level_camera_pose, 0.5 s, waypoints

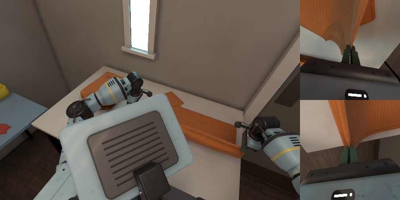R 516 728 414, 0 100 0, 41 0 91, 4. L -51 730 670, 0 100 -1, -41 -1 -91, 4. Base. Camera 887, 4 70 71, 100 -5 0
R629682354500600500541500591004 L487682417500600499459499409004 B500500500

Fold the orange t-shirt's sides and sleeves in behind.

R631671358500600500541500591002 L489672422500600499459499409002
